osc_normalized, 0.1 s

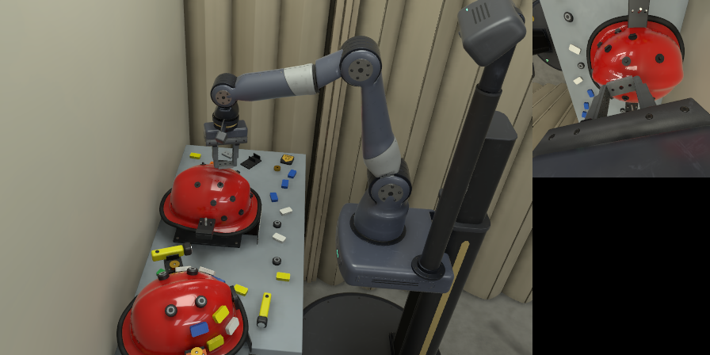R 513 -14 257, 1 0 -100, 96 29 1, 41. Base. Camera 362 1166 1125, 2 -79 -61, -100 -7 5

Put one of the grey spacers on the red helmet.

[0.042, 0.129, -0.048, 0.003, 0.004, -0.080, 0.42, 0.000, 0.000, 0.000]
